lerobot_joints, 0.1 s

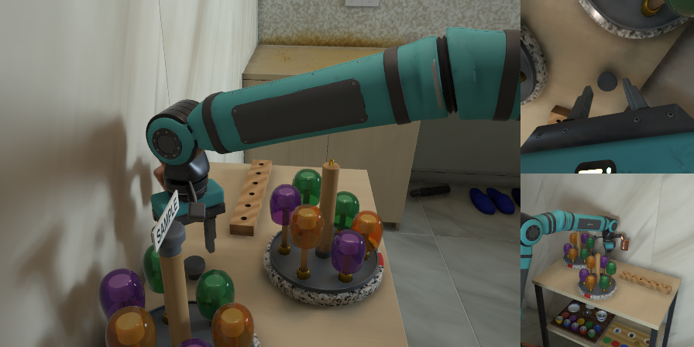R joints 18 16 94 0 71 38, 764 -226 835, 0 0 -100, 83 56 0, 54. Camera 620 371 1316, 4 -88 -47, -100 -4 0
{"j1.pos": 17.8, "j2.pos": 15.6, "j3.pos": 93.6, "j4.pos": 0.0, "j5.pos": 70.7, "j6.pos": 38.3, "grip.pos": 49}

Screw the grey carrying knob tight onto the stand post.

{"j1.pos": 17.9, "j2.pos": 15.8, "j3.pos": 94.2, "j4.pos": 0.0, "j5.pos": 69.9, "j6.pos": 38.3, "grip.pos": 49}
